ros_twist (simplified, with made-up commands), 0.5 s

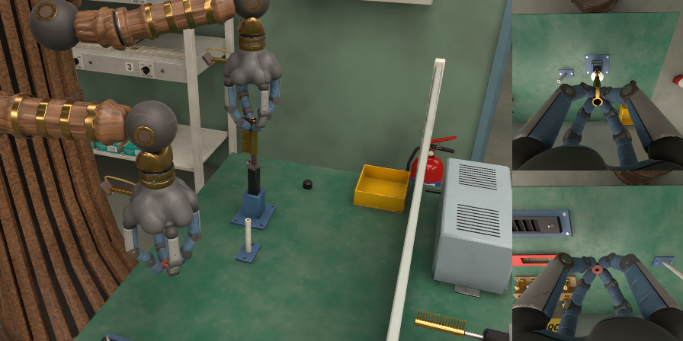R 713 -84 908, 0 0 -100, 35 94 0, 14, tips 0 -17 178, 17 -1 178, 0 16 178, -17 0 178. L 572 286 1028, 1 1 -100, -94 35 0, 12, tips 0 16 178, 16 1 178, 1 -16 178, -16 0 179. Camera 1369 -505 1550, -61 61 -50, 71 70 -1

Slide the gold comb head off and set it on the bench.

right_twist: {linear: {x: 0.000, y: -0.001, z: 0.000}, angular: {x: 0.00, y: 0.00, z: 0.00}}
right_gripper: {position: 0.000}
right_thumb: {thumb_x: 0.000, thumb_y: 0.000, thumb_z: 0.000}
right_index: {index_x: 0.000, index_y: 0.000, index_z: 0.000}
right_middle: {middle_x: 0.000, middle_y: 0.000, middle_z: 0.000}
right_ring: {ring_x: 0.002, ring_y: 0.001, ring_z: -0.001}
left_twist: {linear: {x: -0.010, y: 0.012, z: 0.170}, angular: {x: 0.00, y: 0.00, z: 0.00}}
left_gripper: {position: 0.000}
left_thumb: {thumb_x: 0.000, thumb_y: 0.000, thumb_z: 0.000}
left_index: {index_x: 0.000, index_y: 0.000, index_z: 0.000}
left_middle: {middle_x: 0.000, middle_y: 0.000, middle_z: 0.000}
left_ring: {ring_x: 0.000, ring_y: 0.000, ring_z: 0.000}
